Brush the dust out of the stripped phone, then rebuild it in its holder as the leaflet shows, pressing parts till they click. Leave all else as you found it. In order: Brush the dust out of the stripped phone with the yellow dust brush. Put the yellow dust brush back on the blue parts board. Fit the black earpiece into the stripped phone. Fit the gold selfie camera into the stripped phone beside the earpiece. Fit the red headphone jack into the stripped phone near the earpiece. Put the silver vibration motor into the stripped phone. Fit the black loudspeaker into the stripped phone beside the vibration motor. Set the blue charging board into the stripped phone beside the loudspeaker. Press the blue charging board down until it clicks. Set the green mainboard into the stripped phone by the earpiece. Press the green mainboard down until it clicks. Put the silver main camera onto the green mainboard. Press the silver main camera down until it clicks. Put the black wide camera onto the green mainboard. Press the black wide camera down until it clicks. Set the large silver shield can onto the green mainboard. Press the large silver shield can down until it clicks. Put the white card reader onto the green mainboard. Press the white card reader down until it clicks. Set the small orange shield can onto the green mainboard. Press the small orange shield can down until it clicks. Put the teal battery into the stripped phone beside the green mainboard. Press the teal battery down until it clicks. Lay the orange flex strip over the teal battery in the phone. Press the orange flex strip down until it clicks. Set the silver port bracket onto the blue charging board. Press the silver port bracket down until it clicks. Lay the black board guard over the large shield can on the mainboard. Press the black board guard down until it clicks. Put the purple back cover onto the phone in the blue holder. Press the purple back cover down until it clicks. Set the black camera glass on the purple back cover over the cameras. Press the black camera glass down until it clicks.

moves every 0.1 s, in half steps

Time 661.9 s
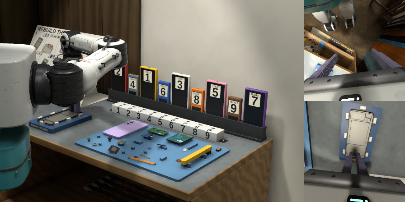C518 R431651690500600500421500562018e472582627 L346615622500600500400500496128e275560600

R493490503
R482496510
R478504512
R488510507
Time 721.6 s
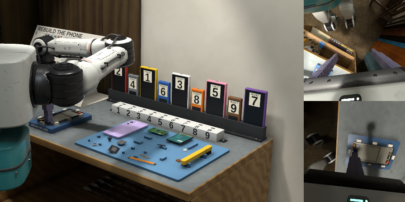C518 R413651663500600501561500579000e478580625 L346615622500600500400500496128e275560600

hold
R498500499
R500498500
R501498503
R502498504e497492501
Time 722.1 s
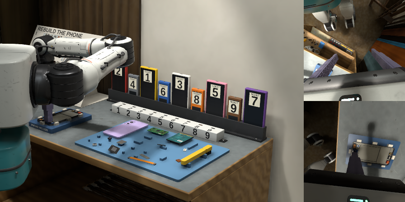C518 R413651663500600500561500579000e478580625 L346615622500600500400500496128e275560600

R501502503
R500506500
R500512500
R501518498
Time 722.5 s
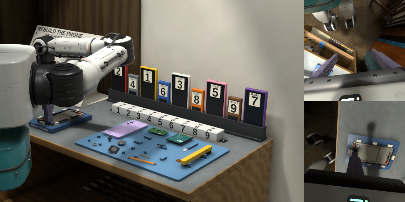C518 R413651663500600501561500579000e478579625 L346615622500600500400500496128e275560600

R501526498
R501532498
R501534498
R501530498
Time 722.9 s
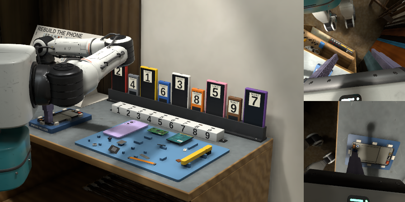C518 R413651663500600501561499579000e478579625 L346615621500600501400500496128e275560600

R501516498
R501504498
R501502498
hold
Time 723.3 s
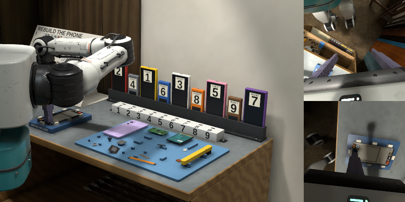C518 R413651663500600500561500579000e478579625 L346615622500600500400500496128e275560600

hold
hold
R506482499500500500540
R517464496500500500540
R549464493500500500540
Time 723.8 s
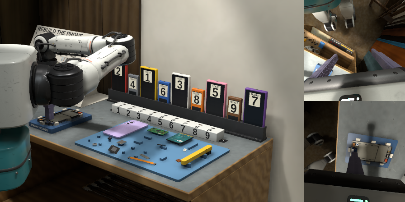C518 R414649663500600500561500579000e479577624 L346615622500600500400500496128e275560600

R583480489498500499540
R603492487500500500540
R607496485500500500521
R607498485
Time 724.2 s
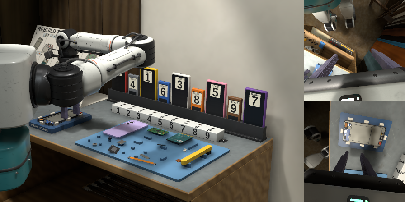C518 R435644660500600501561500579044e496577614 L346615622500600500400500496128e275560600

R608500486e565502442
R608502486e560500439
R607500485
R607500485498502499500
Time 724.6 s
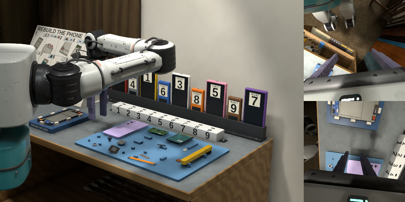C518 R459644656500600500561500579044e510578600 L346615622500600500400500496128e275560600

R607500485
R608502486
R608502486
R607500485
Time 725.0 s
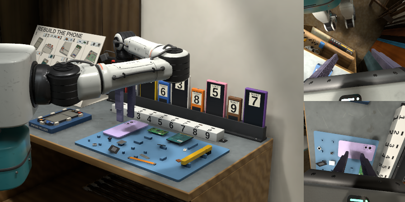C518 R483644653500600500562500579044e519581587 L346615622500600500400500496128e275560600

R606500487
R597500486
R583502489
R558506492
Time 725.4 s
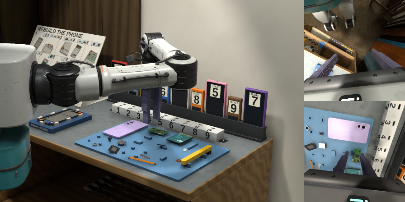C518 R505645650499600500562500579044e522583577 L346615622500600500400500496128e275560600

R533508497
R514506500
hold
hold
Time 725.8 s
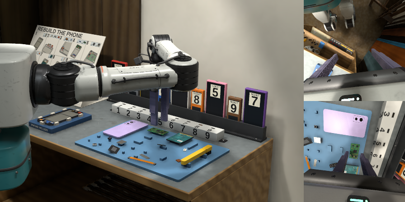C518 R509646649500600500562500579044e523583576 L346615622500600500400500496128e275560600

hold
R498514499
R498530499
R500532500
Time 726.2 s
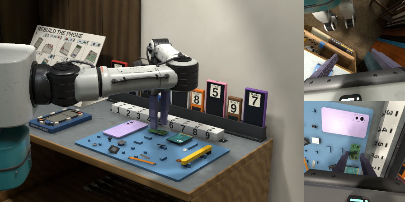C518 R509650649500600500562500578044e523584576 L346615622500600500400500496128e275560600

R500526500
R500520500
R500514500
hold
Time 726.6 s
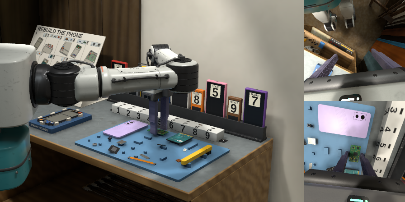C518 R509654649500600500562500578044e523584576 L346615622500600500400500496128e275560600

R500502500
hold
hold
R500500500500500500497
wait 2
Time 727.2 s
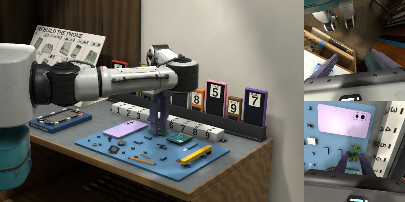C518 R509654649500600500562500578041e523584576 L346615622500600500400500496128e275560600

R500500500500500500497
hold
R500500500500500500497
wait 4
R500484500
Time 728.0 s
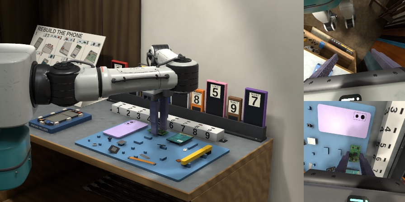C518 R509654649500600500562500578037e523584576 L346615622500600500400500496128e275560600

R495466504
R471458512e493486519
R443462526e487484535
R422476536e480484549
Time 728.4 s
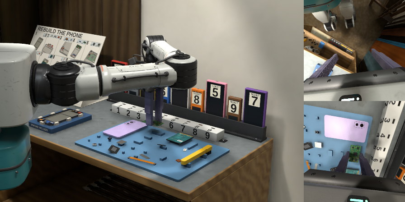C518 R503646652500600500562500578037e522582580 L346615622500600500400500496128e275560600

R409490542
R404496543
R401498544
R403500545
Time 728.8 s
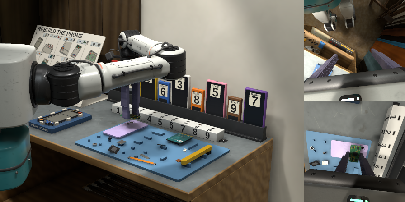C518 R482644662501600500562500578037e514580594 L346615622500600500400500496128e275560600

R403500545
R404500543
R404500543e439486563
R403500545502498501500e432486561
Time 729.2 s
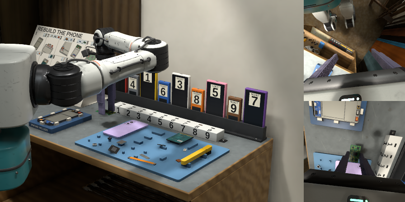C518 R460645671500600499562500578037e502578610 L346615622500600500400500496128e275560600

R403498545e431498556
R404502543e426502553
R405502544e419500548
R416504539
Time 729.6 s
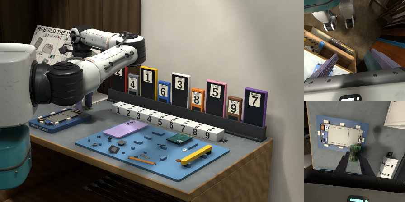C518 R439645681500600499561500579037e484577622 L346615622500600500400500496128e275559600

R433508531
R459514519
R483518508
R496512502
